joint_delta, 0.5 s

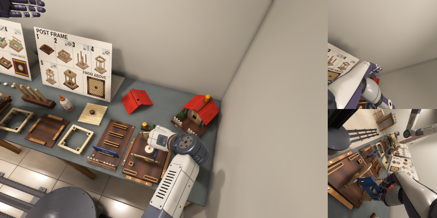R joints 38 58 -36 72 111 -77 -120, 561 -384 134, 44 17 -88, -29 96 4, 1, tips 15 39 125, 23 55 125, 7 55 126, -10 40 63, -21 39 57. L joints 51 25 -20 123 52 -71 119, 547 37 542, 18 -98 1, -93 -17 33, 96, tips 15 12 123, 21 -106 124, 4 -106 125, -13 -107 122, -28 -104 102. Torso joints 771. Base. Camera 328 -521 766, 49 26 -83, 51 -86 3

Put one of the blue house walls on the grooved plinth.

R441511523519519550445499t500504499i500499500m500498499r500500500l500500501 L500500500499501501499500 B500500500
